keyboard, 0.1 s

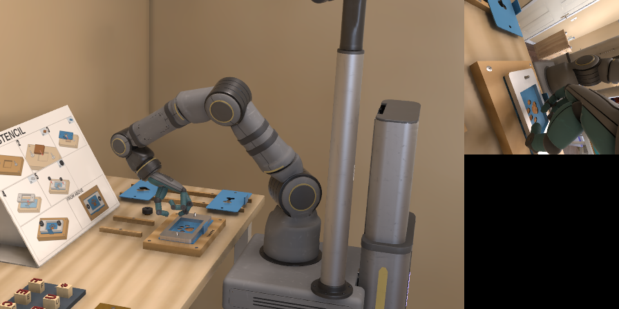R -119 653 1681, 7 94 -34, 100 -9 -3, 12, tips 15 22 90, 14 57 92, 6 36 62. Base. Camera 1549, 1 28 96, 100 -4 0

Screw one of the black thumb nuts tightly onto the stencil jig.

> r10 k1 q6 j2
